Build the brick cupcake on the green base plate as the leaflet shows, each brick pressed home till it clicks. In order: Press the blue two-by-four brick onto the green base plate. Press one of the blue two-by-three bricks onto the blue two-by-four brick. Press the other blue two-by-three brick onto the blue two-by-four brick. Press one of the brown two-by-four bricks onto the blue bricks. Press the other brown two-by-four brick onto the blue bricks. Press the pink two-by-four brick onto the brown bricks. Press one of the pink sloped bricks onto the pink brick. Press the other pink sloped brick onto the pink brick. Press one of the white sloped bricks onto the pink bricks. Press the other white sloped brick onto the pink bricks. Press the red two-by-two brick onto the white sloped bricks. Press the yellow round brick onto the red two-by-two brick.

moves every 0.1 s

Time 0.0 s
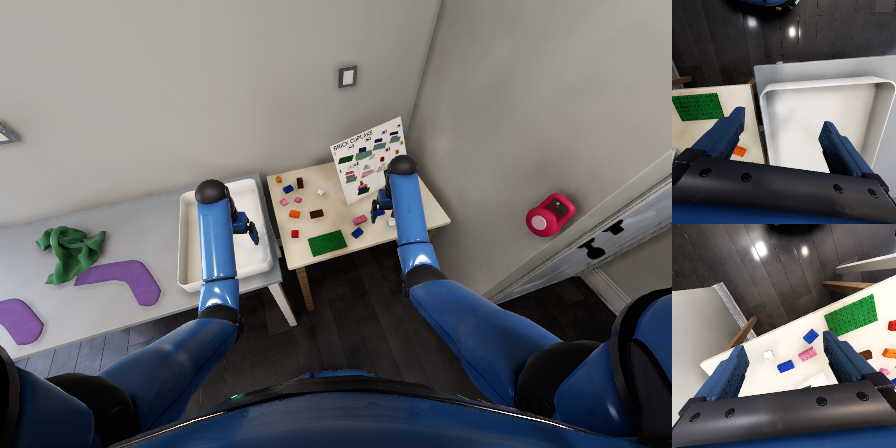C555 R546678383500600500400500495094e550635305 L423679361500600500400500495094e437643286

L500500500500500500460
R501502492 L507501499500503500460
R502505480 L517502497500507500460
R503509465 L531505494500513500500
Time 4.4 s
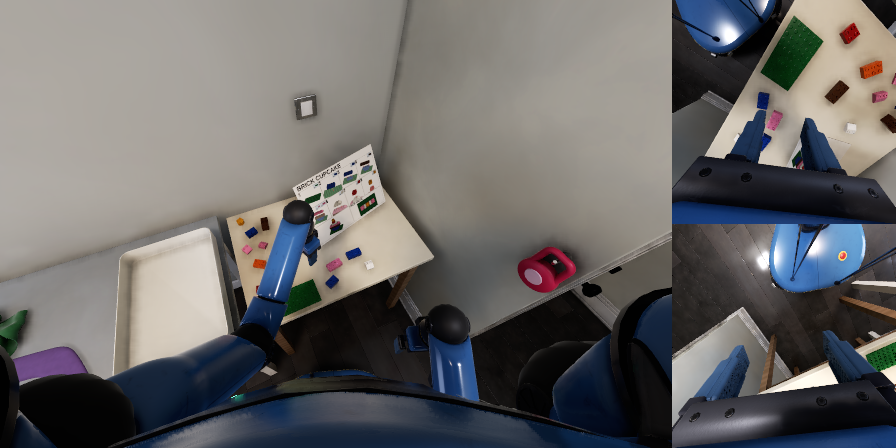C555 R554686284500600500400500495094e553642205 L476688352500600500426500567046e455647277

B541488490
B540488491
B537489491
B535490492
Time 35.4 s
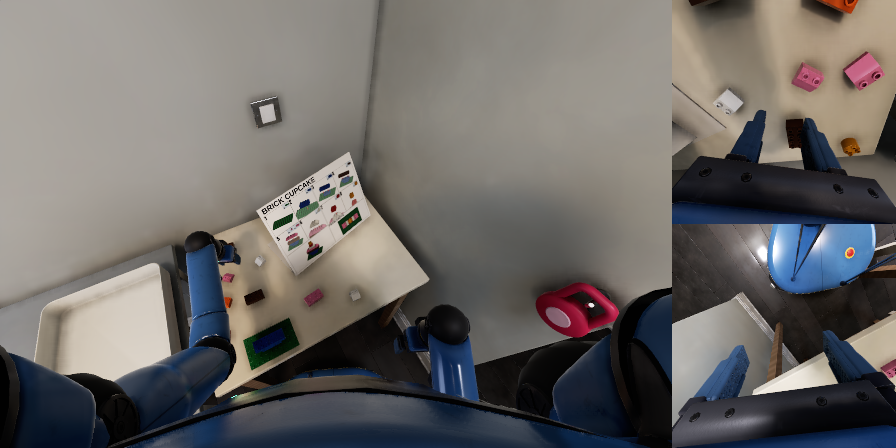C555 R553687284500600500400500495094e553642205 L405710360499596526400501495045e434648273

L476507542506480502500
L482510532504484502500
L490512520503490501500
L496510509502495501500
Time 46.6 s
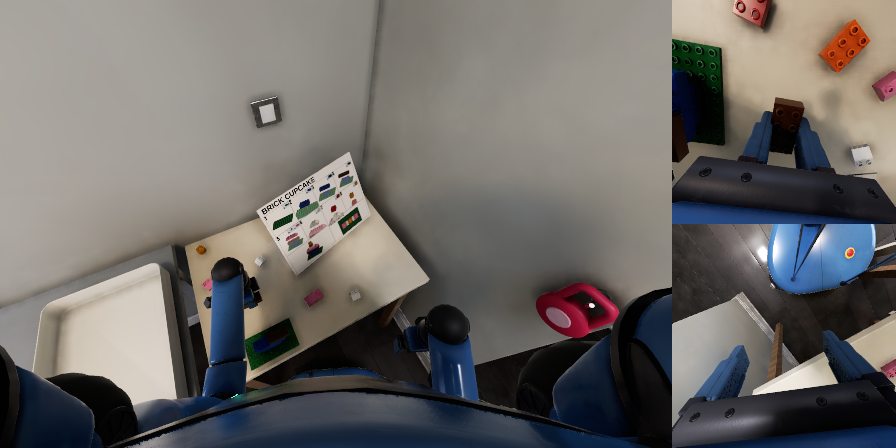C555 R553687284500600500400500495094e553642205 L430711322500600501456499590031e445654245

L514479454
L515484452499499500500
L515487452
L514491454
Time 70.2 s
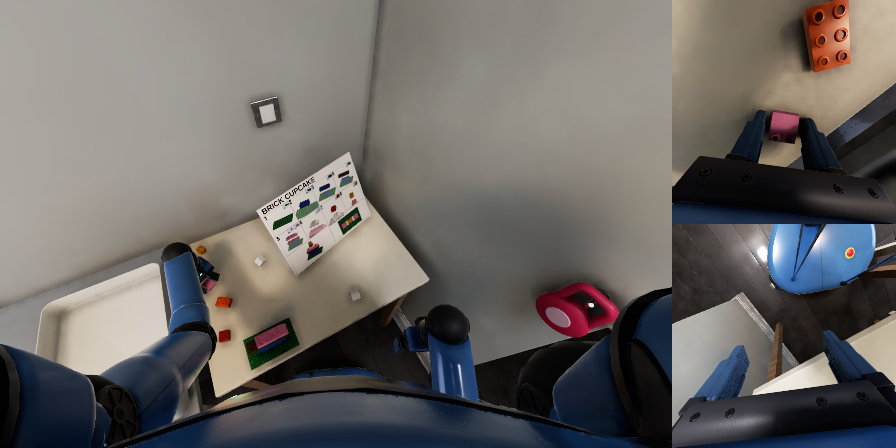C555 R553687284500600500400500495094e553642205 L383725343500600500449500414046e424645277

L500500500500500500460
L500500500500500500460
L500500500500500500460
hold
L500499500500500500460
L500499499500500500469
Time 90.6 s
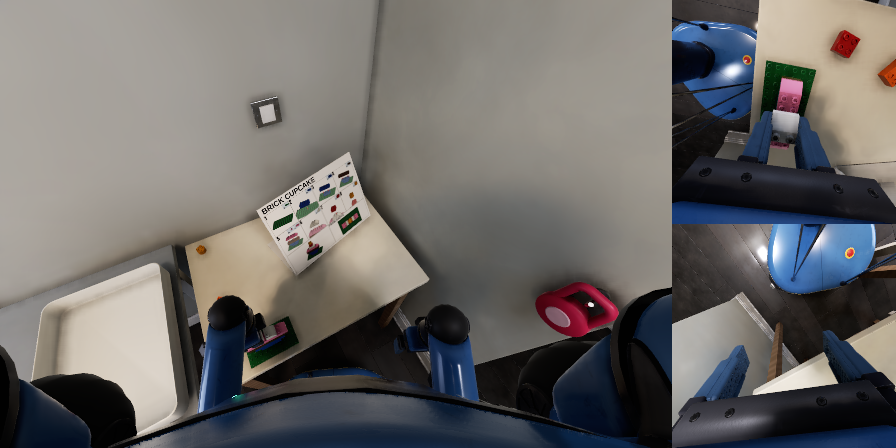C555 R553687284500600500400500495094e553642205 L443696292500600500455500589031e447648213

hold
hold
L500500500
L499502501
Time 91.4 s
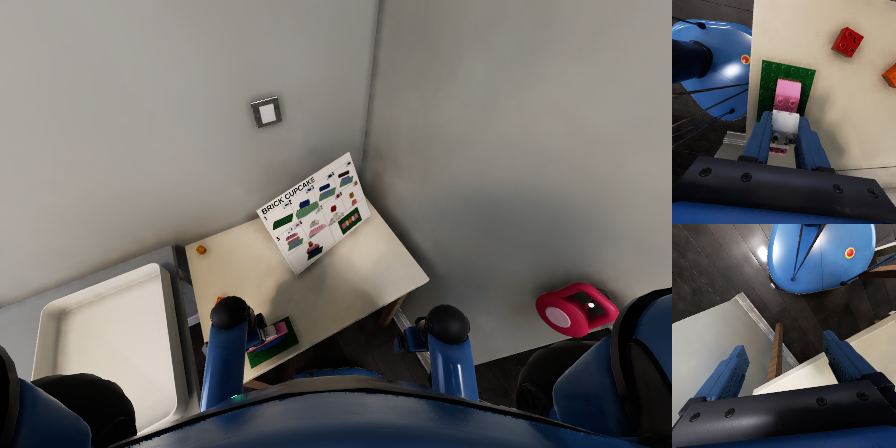C555 R553687284500600500400500495094e553642205 L443700293500600500454500589031e447649214

L501508500
L501505500
L501505500
L500505500
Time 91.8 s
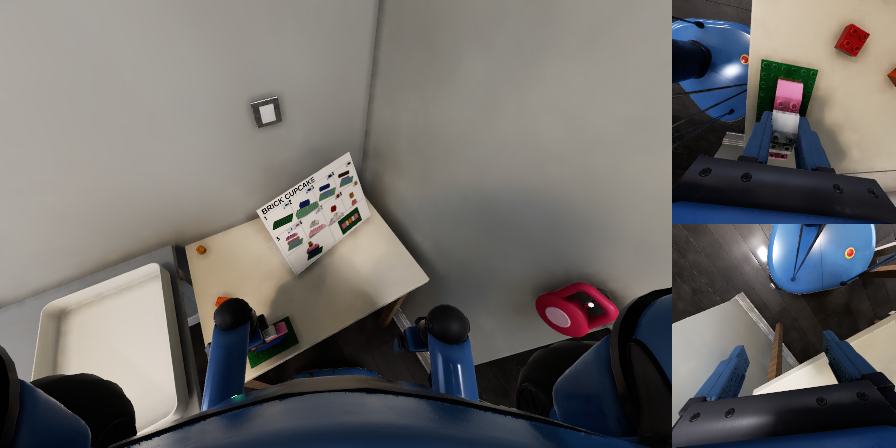C555 R553687284500600500400500495094e553642205 L443703293500600500455500589031e447649213

L500505500
L500506500
L500508500
L500508500
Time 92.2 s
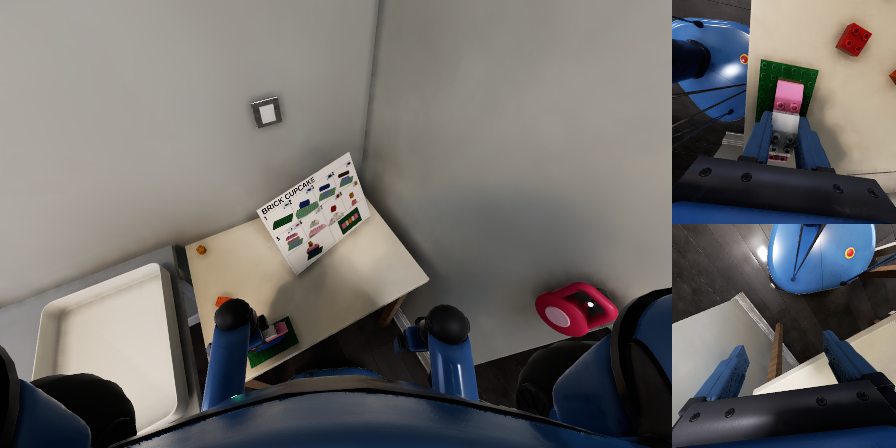C555 R553687284500600500400500495094e552642205 L443704294500600500454500589031e447649214

hold
L500505500
L499503500
L500501500
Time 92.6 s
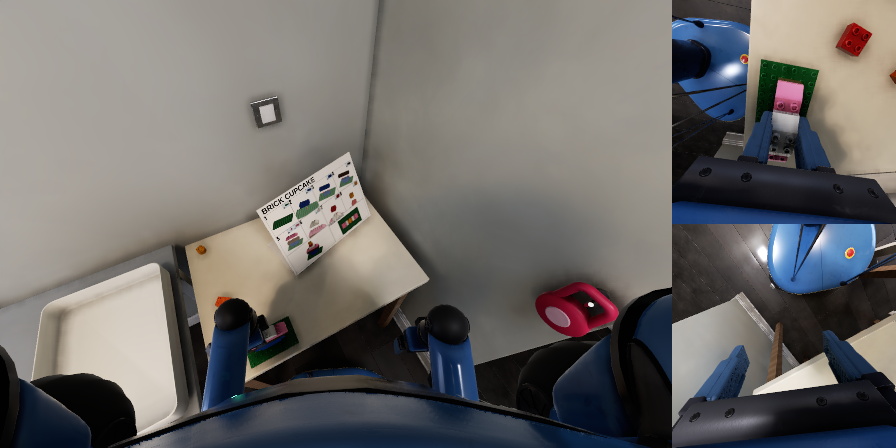C555 R553687284500600500400500495094e552642205 L443704293500600500454500589031e447649214

L500500500
hold
hold
L500500500500500500515
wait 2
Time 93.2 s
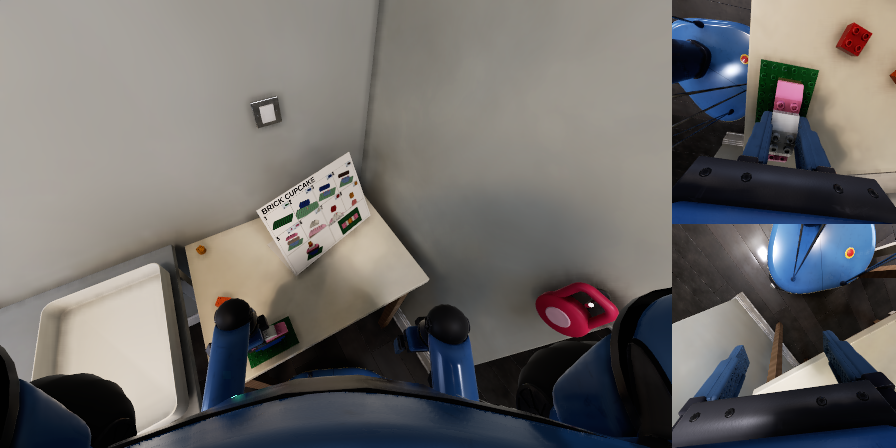C555 R553686284500600500400500495094e553642205 L443704293500600500454500589031e447649213

hold
hold
hold
L500494500
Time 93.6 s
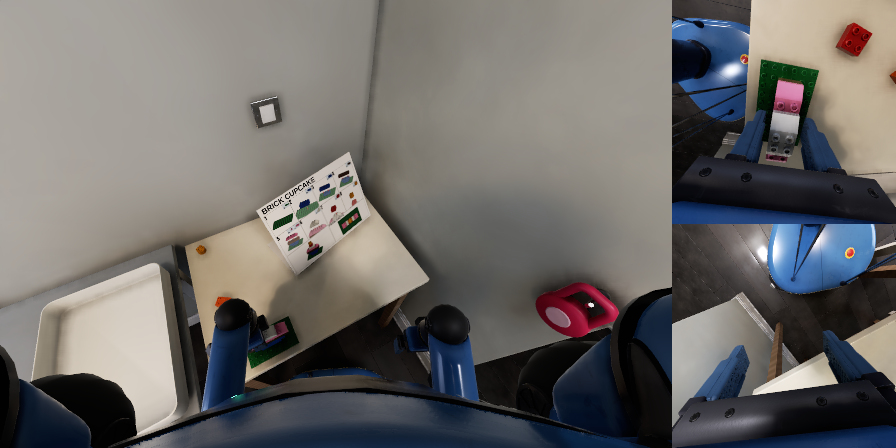C555 R553687284500600500400500495094e553642205 L443704293500600500455500589046e447648213

L500483500
L494474500499491501500
L485470500498476503500
L474479500497464503500
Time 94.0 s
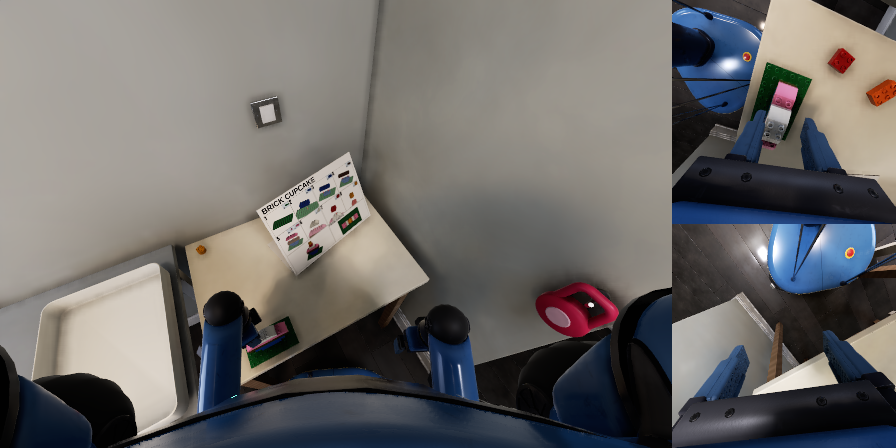C555 R553687284500600500400500495094e553642205 L439693293498600498435500576046e448649215

L464497500496459503500
L460512500495458503500
L460519500495457503500
L462522500494457502500
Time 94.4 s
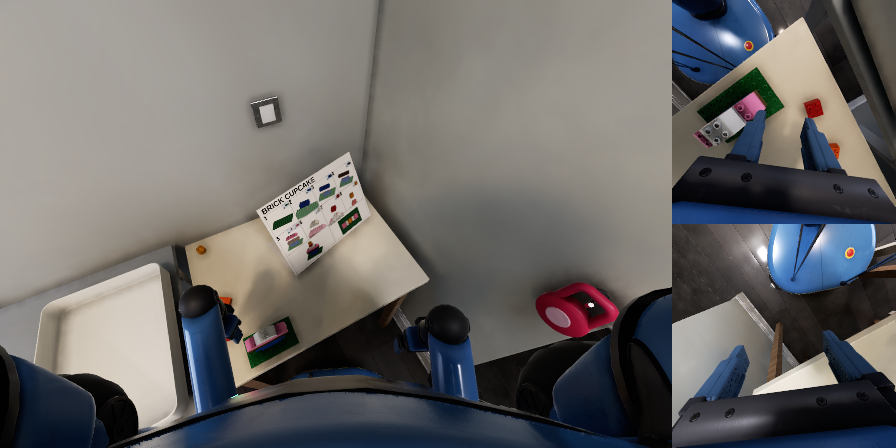C555 R553687284500600500400500495094e553642205 L422698293498599490402501521046e452651224

L463523501494457501500
L464522506495457500500
L466521512495457500500
L472518520495458499500
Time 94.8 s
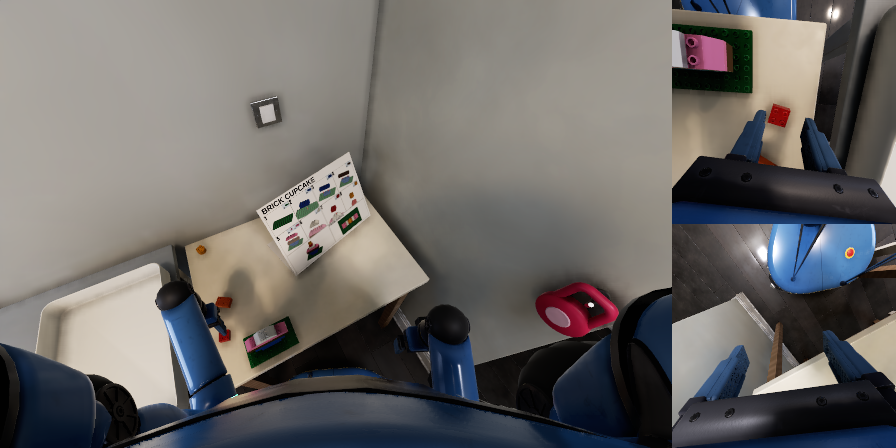C555 R553687284500600500400500495094e552642205 L407707297508598483410501457046e449654239

L482512531495458498500
L494504538496458497500
L506498540497457497500
L511499520498457496500
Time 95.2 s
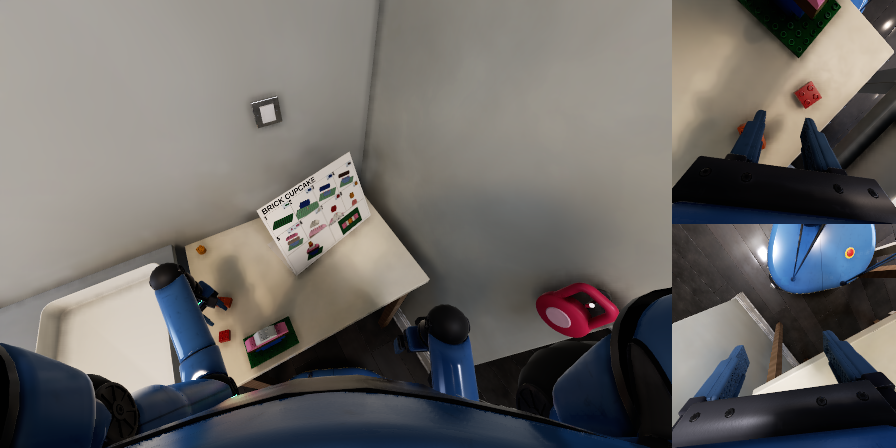C555 R553687283500600500400500495094e553642205 L406709312523597488454500411046e439653253

L510503488499457495500
L507507467499460495500
L504509466500464496500
L502511474500471497500
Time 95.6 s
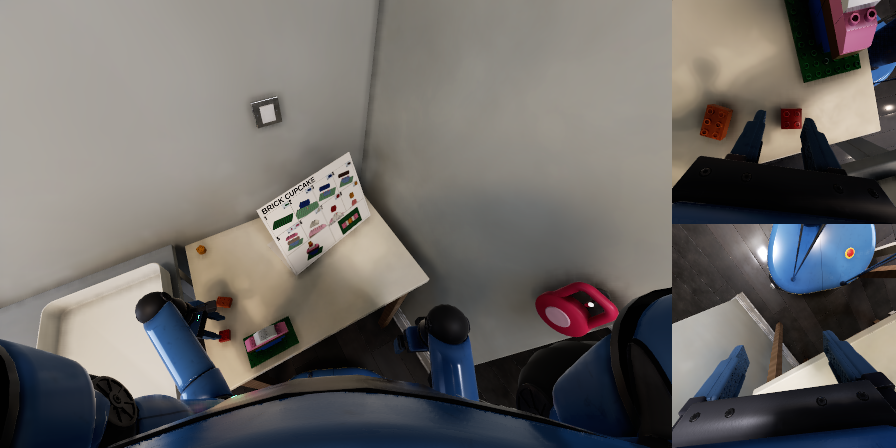C555 R553686284500600500400500495094e553642206 L408713301533594503510500401046e445654245

L501513485500482498500
L501510493500491499500
L500505498
hold
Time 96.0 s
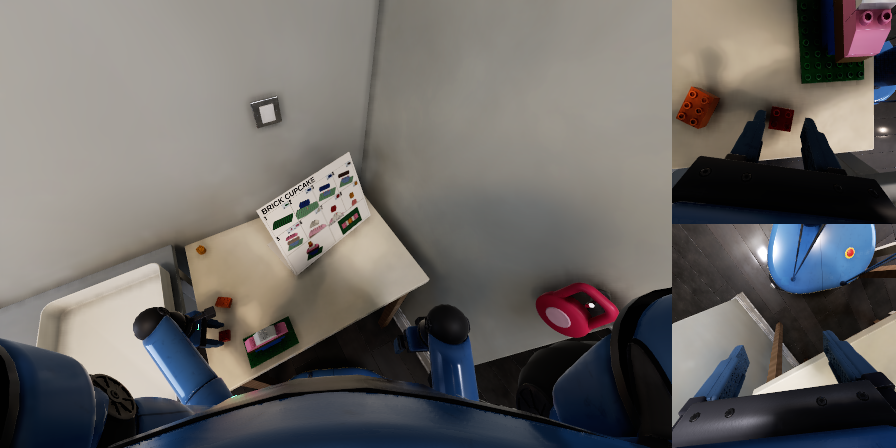C555 R553687283500600500400500495094e553642205 L409716298533594508523500403046e449654240

L500500500500500500500
hold
hold
L502504501
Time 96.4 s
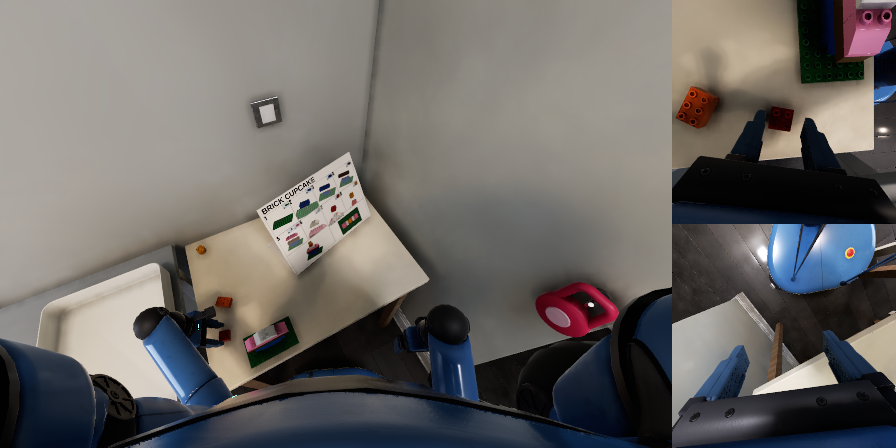C555 R553687284500600500400500495094e553642205 L409716298533594508523500403046e449654241

L503510503
L502514503
L501514501
L500511500
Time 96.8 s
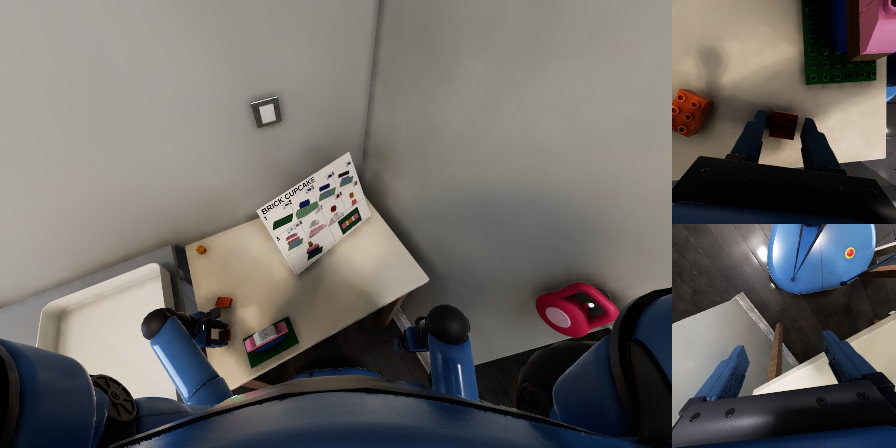C555 R553687284500600500400500495094e553642205 L410722299534594508523500403046e448654241

L500508500
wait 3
L500500500
L500500500500500500460
L500500500500500500460
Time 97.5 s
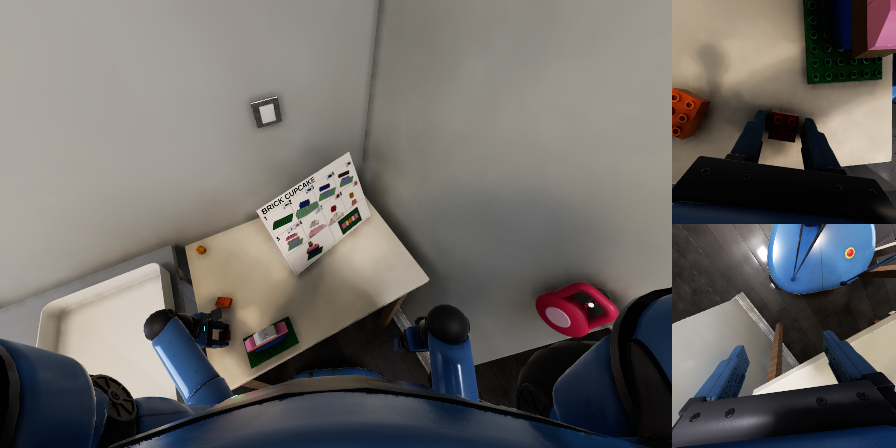C555 R553687284500600500400500495094e553642205 L410724299534594508523500403046e448654241

L500500500500500500460
hold
L500500500500500500464
hold
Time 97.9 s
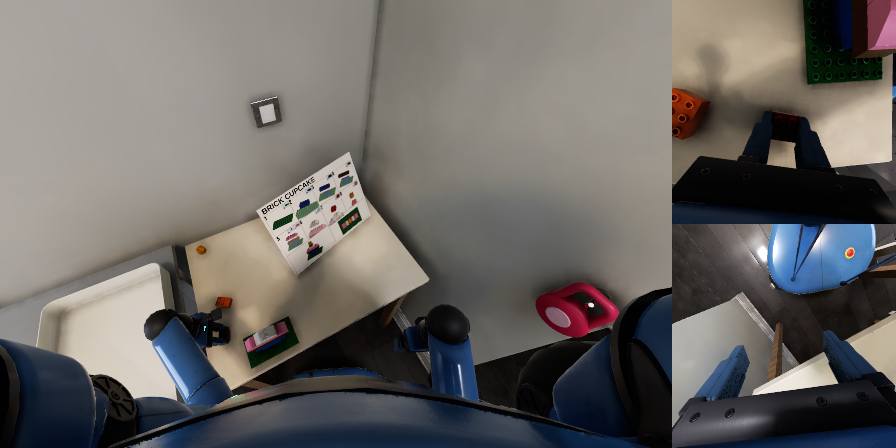C555 R553687284500600500400500495094e553642205 L410724299534594508523500403031e448654241

L500497500
L500487501
L502479503500503500500
L507482511500518500500
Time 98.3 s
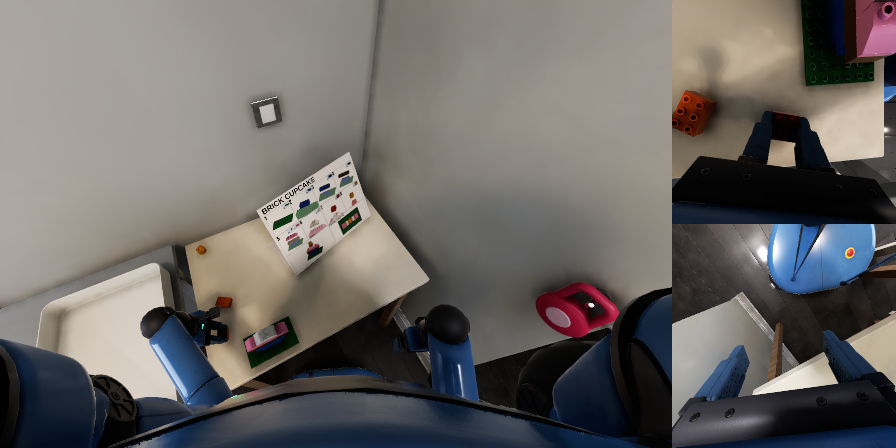C555 R553687284500600500400500495094e553642205 L410720299533594508523500403030e448654241

L512490520500534500500
L514496525500543500500
L513499526500545500500
L513501526500544499500
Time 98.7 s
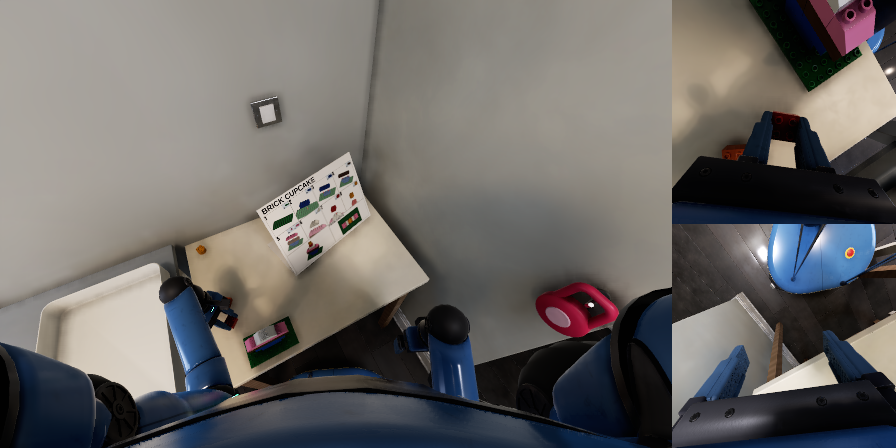C555 R553687284500600500400500495094e553642205 L416716309531594487463500407030e441653250

L513501525500544499500
L512500525500545500500
L512500526500545500500
L513499526500544500500
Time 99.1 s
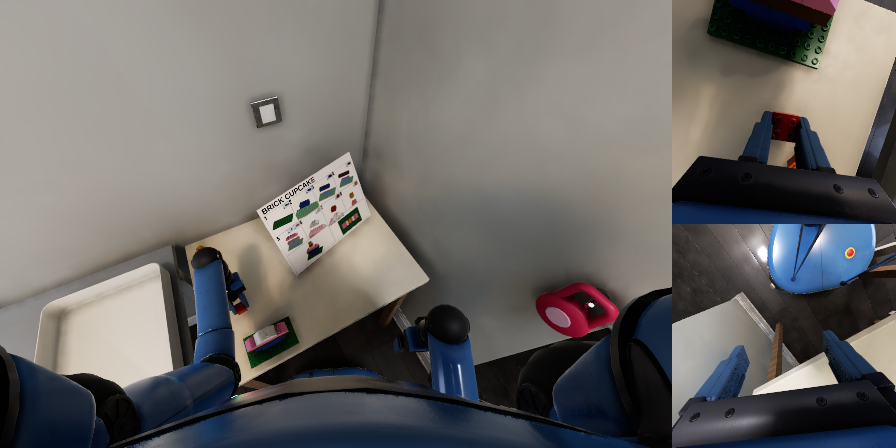C555 R553687284500600500400500495094e553642205 L421717321516594469412500452030e438651264

L514497525501544500500
L515491520501544500500
L516485512500545500500
L512481497500545499500
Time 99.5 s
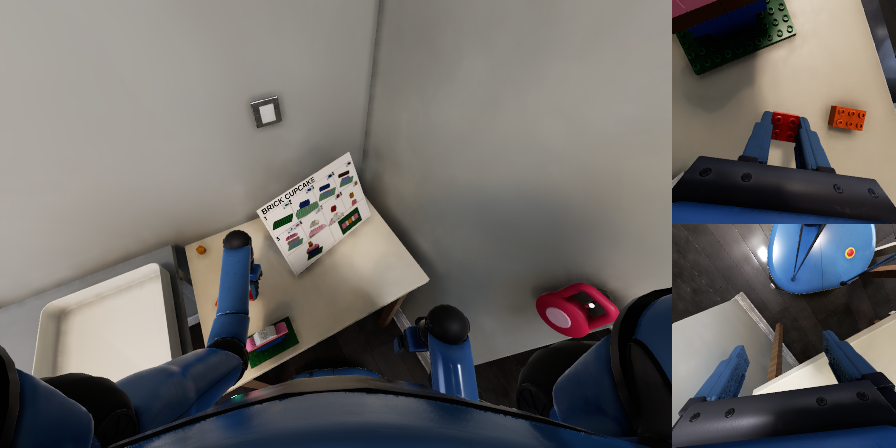C555 R553687283500600500400500495094e553642205 L428713329493594466402499518030e442650270

L507479485500544499500
L505479479500544500500
L505480477500545500500
L506482477499545500500
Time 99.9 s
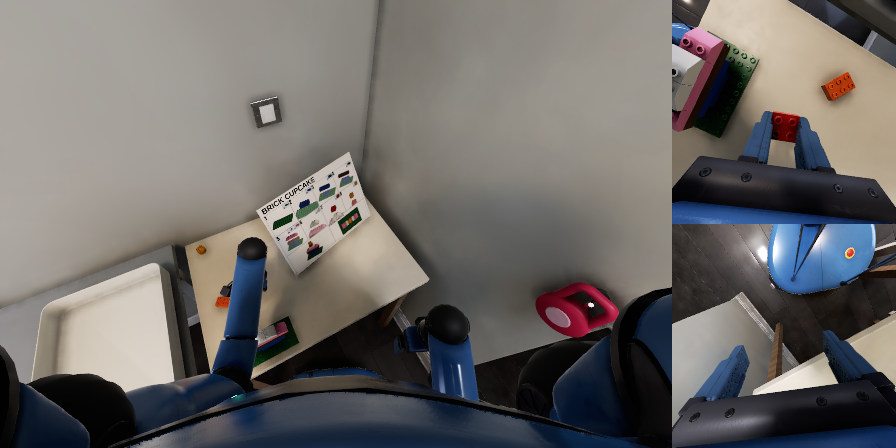C555 R553687284500600500400500495094e553642205 L431704322474594478435500576030e445653254

L508483477499545500500
L510484478500545500500
L512485477500545500500
L513487477500545500500
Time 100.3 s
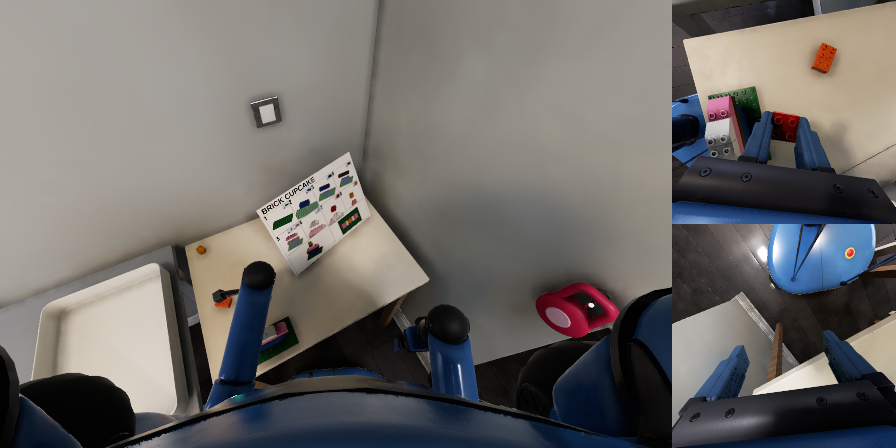C555 R553687284500600500400500495094e553642205 L434697313466594497490500600030e444653234

L514488477500544500500
L516489477500544500500
L517491477500544500500
L516496479500541499500
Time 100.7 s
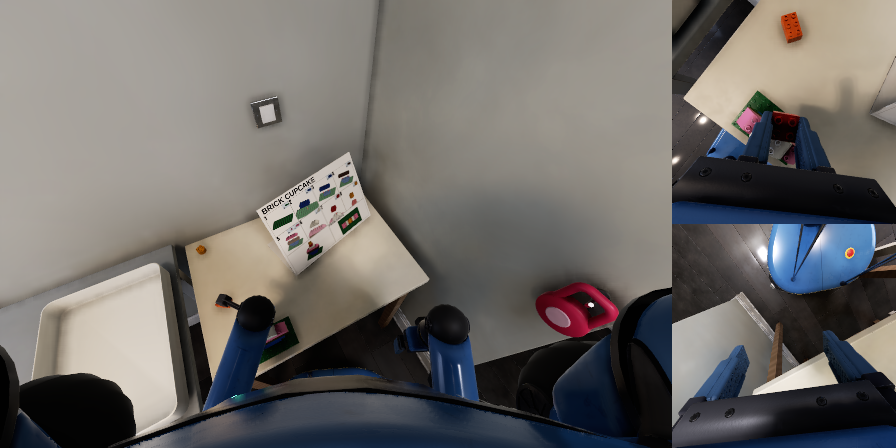C555 R553687284500600500400500495094e553642205 L442692302472594521562500579030e437648213

L515501481500536499500
L510507487500526500500
L505510493500515500500
L502507498500507499500
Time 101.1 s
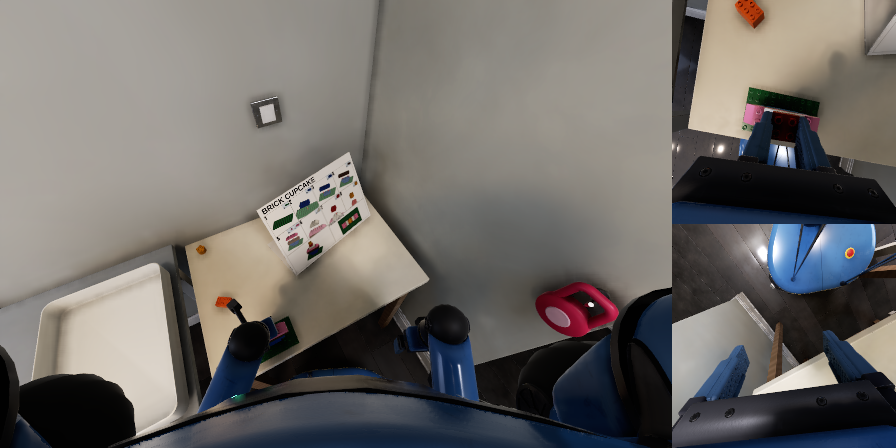C555 R553687284500600500400500495094e553642205 L446693296483594530587500549030e432642202

L501502500
hold
hold
L500502500
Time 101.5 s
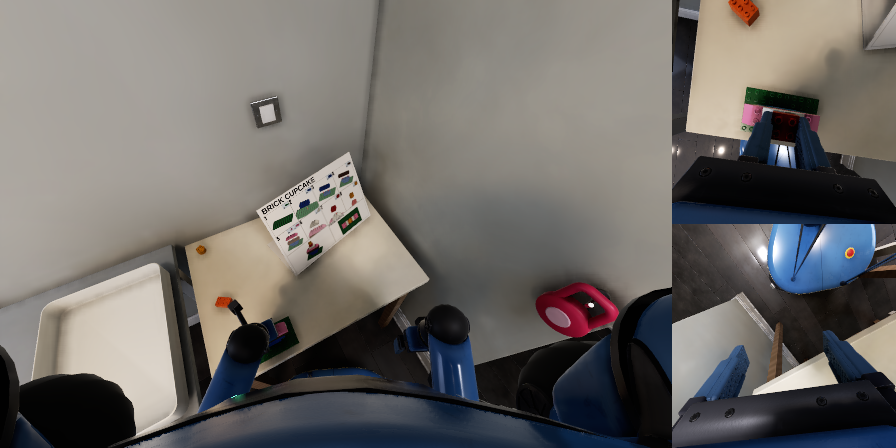C555 R553687284500600500400500495094e553642205 L447695296485594531589499546030e432642201

L500503500500499501500
L500504501
L500504501
L500504500
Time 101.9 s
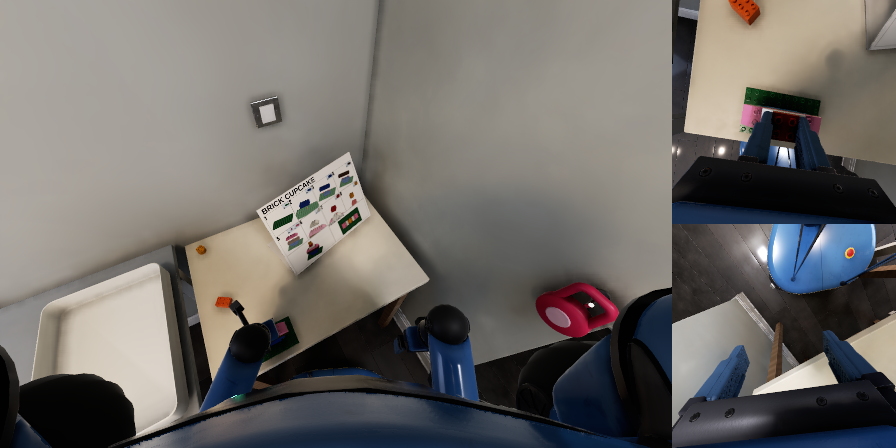C555 R553687284500600500400500495094e553642205 L447696296484594530589500547030e432642202

L500504500
L500505500
L500505501
L500507501
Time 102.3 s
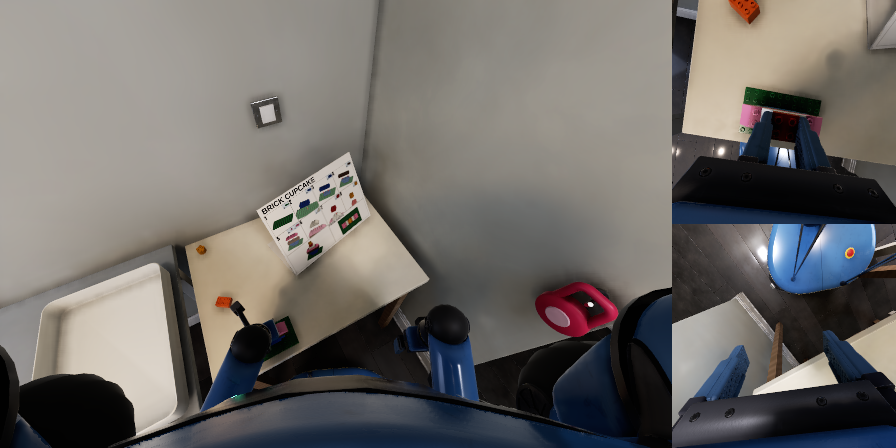C555 R553687284500600500400500495094e552642205 L447698296483594531589500547030e432642202

L500508501
L499507501
hold
L500504501
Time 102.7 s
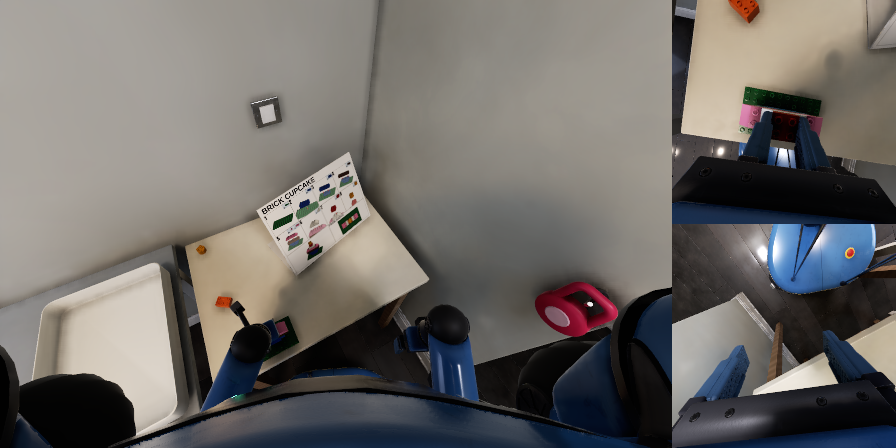C555 R553687284500600500400500495094e552642206 L446698296484594531589500546030e432642202

L500502500499500500500
L500501500
L500500500
hold
hold
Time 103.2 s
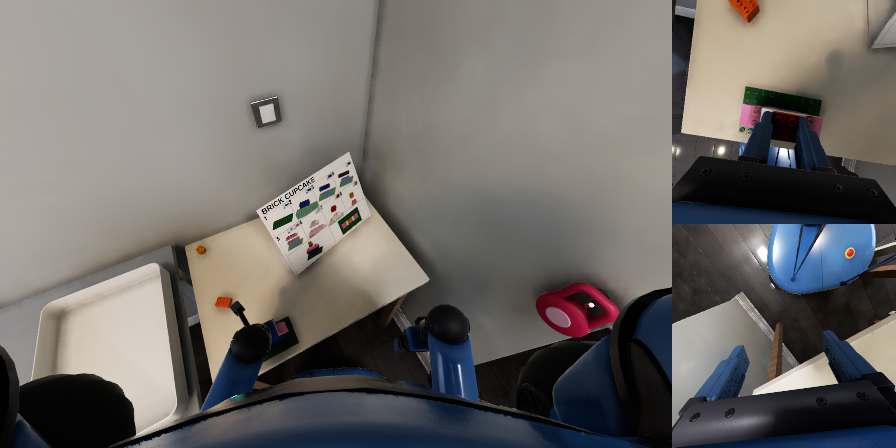C555 R553686284500600500400500495094e553642205 L447698296484594530589500546030e432642202

L500500500500500500515
hold
hold
hold
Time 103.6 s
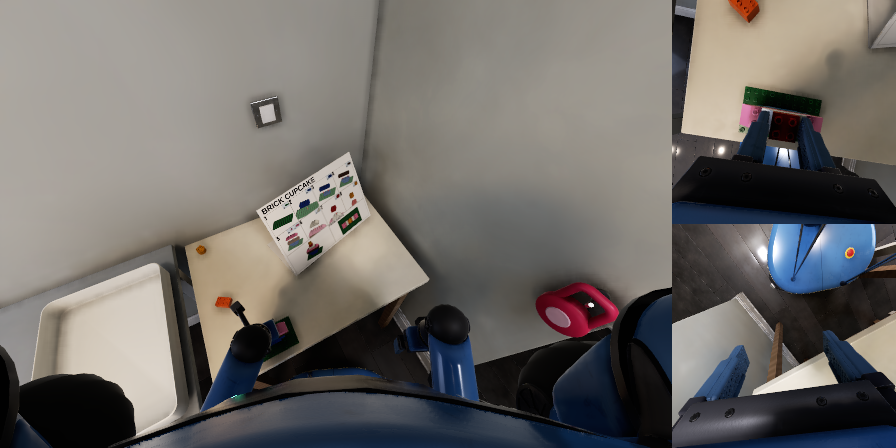C555 R553686284500600500400500495094e553642205 L447698296484594530589500546045e432642202

hold
hold
L500493500
L500482500
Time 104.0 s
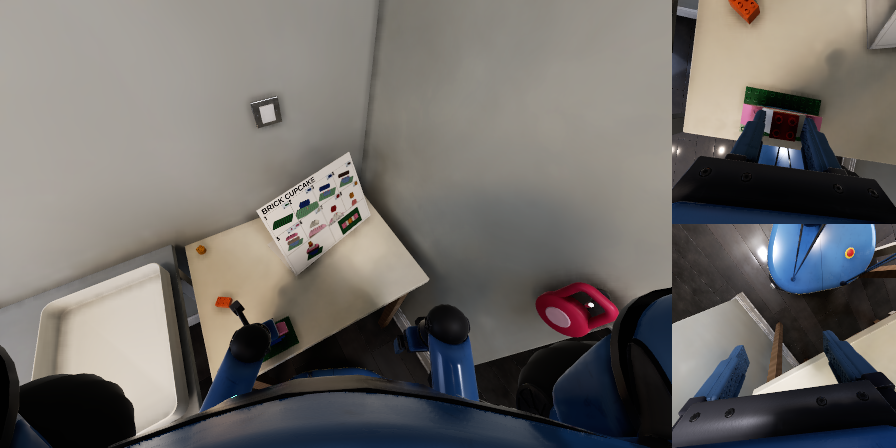C555 R553687284500600500400500495094e553642205 L447696296484594530589500546045e432642202

L494476508499490499500
L484479522496473497500
L477487532494461495500
L474496538494456494500
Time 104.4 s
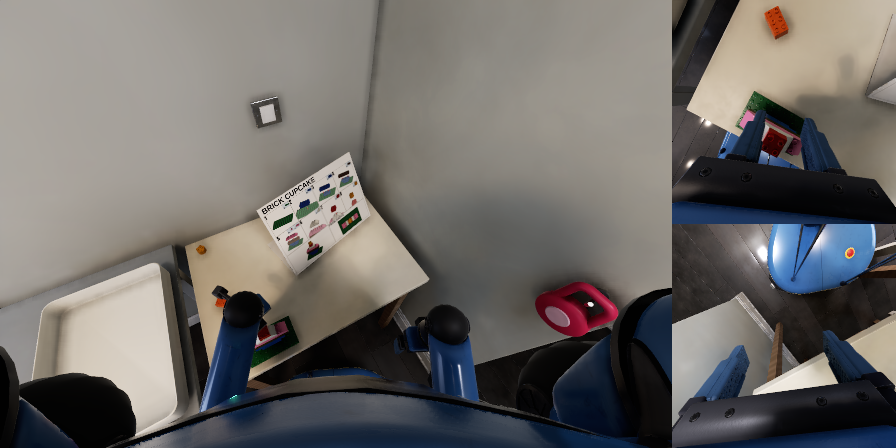C555 R553686284500600500400500495094e552642205 L439688306479596517561499579045e441649216

L474502540495455493500
L474504540497455492500
L474504539498455492500
L474504539499456492500
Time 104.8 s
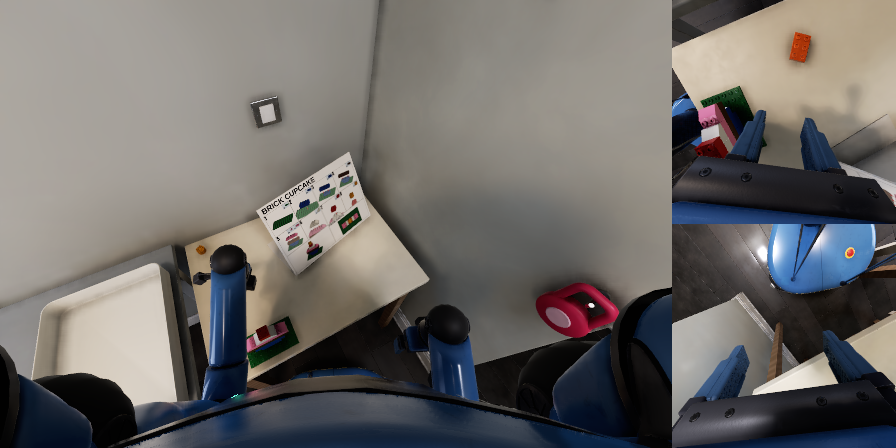C555 R553686284500600500400500495094e553642205 L428690323487599500497500600045e445654244

L474504540501456493500
L473503540503455493500
L471502539504456493500
L468502537506456494500
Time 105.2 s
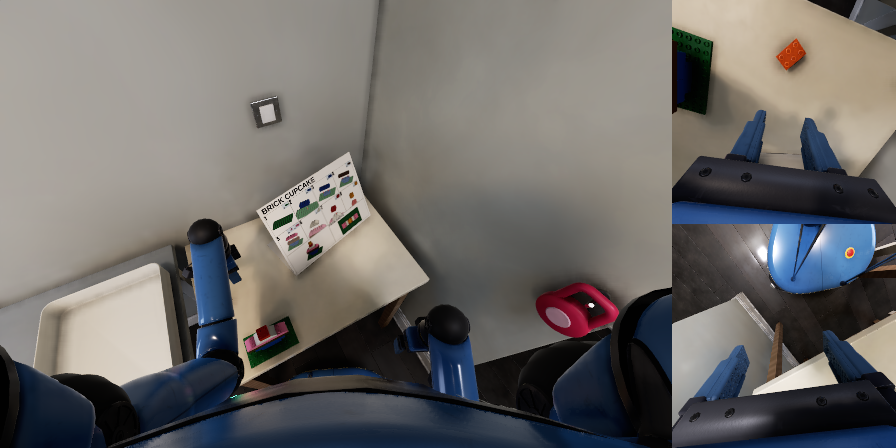C555 R553687284500600500400500495094e552642205 L416692341499600499435501576045e439651265

L466502536507456495500
L465501535507456496500
L462500534508455497500
L460500532509456499500
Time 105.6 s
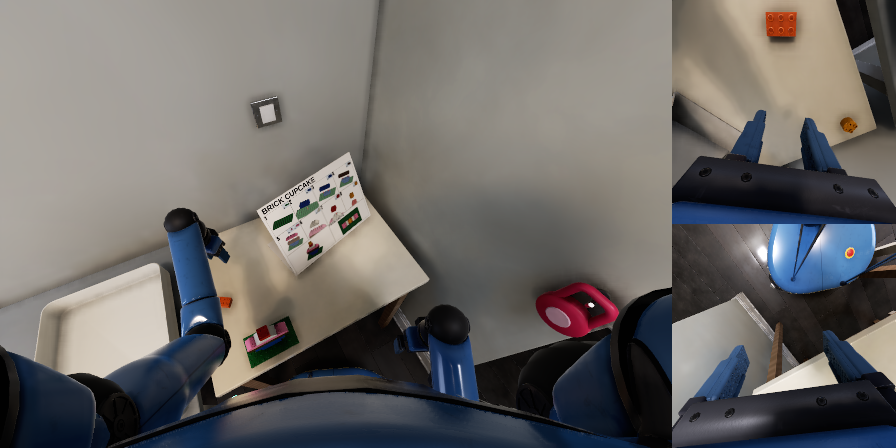C555 R553687284500600500400500495094e553642205 L400693356502599510402500518045e431646277

L459499530509456500500
L457499529509456501500
L456499529509455503500
L456500528508455505500
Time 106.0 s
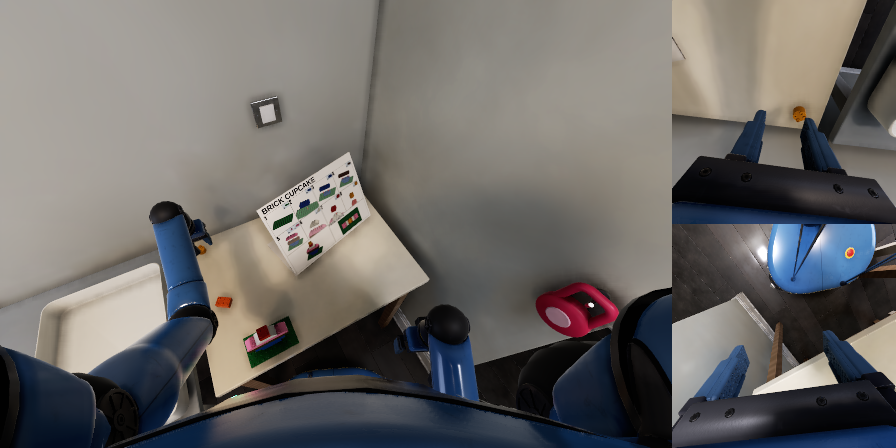C555 R553687284500600500400500495094e553642205 L381692369489597520412500452045e424641285

L458503526507458506500
L462507523506462506500
L471510518505469505500
L483512511503480504500
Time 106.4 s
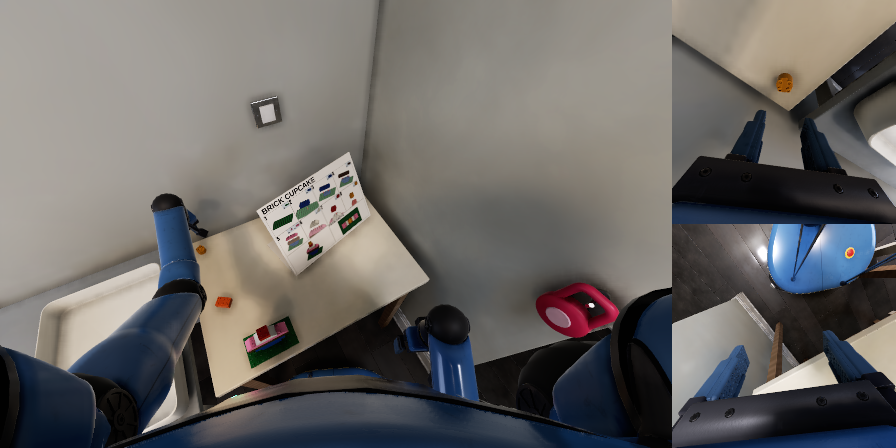C555 R553687284500600500400500495094e553642205 L366696378473595517448501415045e418632296

L492510505501490503500
hold
L501501500500499501500
hold
